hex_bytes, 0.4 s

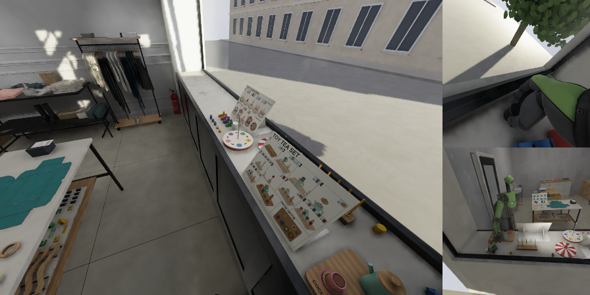R 740 629 73, 0 100 0, 78 0 -63, 25, tips 15 26 124, 23 66 125, 6 67 126, -10 40 63. Base. Camera 672, 0 63 77, 100 0 0

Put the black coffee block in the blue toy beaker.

82B60656D8008067B2E427F881B7FF8087F37FF8047FF7F48018097CE800800800
